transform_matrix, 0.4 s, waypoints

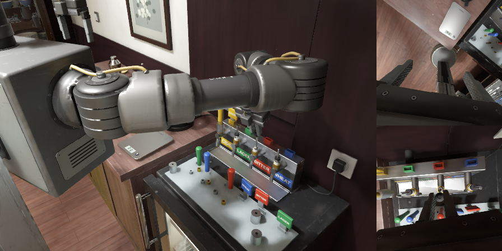R 575 -403 237, 36 -10 -93, -26 -96 0, 18. L 384 187 560, 0 0 -100, 0 -100 0, 110. Base. Camera -228 -616 766, 72 45 -53, 50 -86 -4
right matrix: 0.894 -0.264 0.362 0.575 -0.245 -0.965 -0.099 -0.403 0.375 -0.001 -0.927 0.237; gripper: 0.018
left matrix: 1.000 0.001 -0.001 0.384 0.001 -1.000 0.000 0.187 -0.001 0.000 -1.000 0.560; gripper: 0.110
base: 0.000 0.000 0.000

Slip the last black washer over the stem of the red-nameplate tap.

right matrix: 0.894 -0.264 0.362 0.583 -0.245 -0.965 -0.099 -0.406 0.375 0.000 -0.927 0.232; gripper: 0.014
